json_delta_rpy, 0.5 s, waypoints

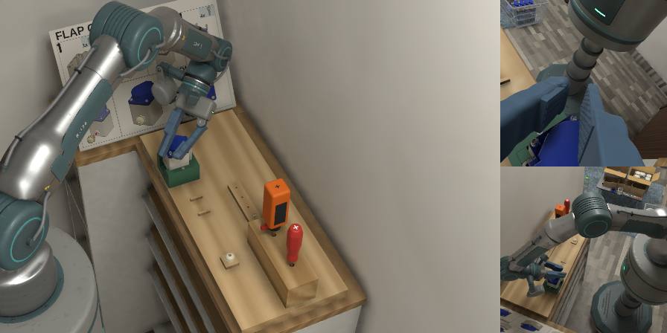R 465 193 140, -71 -37 -60, -53 84 12, 16. Base. Camera -154 -936 1503, 41 54 -74, 82 -57 4

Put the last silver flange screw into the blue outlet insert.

{"arm": {"position": {"x": 0.1, "y": -0.1, "z": 0.0}, "grip": 0.10}}
